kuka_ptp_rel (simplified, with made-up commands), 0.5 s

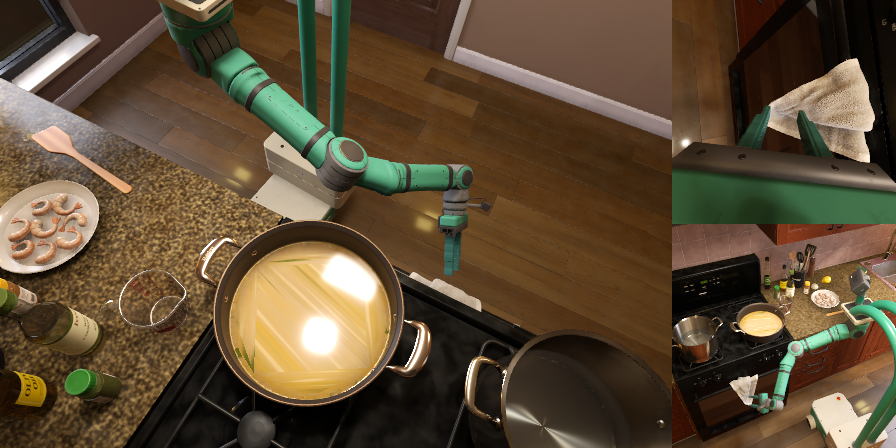R joints -79 76 -112 62 -140 89 66, 26 774 785, 65 44 -62, 74 -18 65, 50. Camera 613 707 1900, -41 -24 -88, -54 84 2

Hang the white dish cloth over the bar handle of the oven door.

PTP_REL {A1 -2.65, A2 1.72, A3 1.87, A4 3.95, A5 1.81, A6 5.83, A7 2.08}
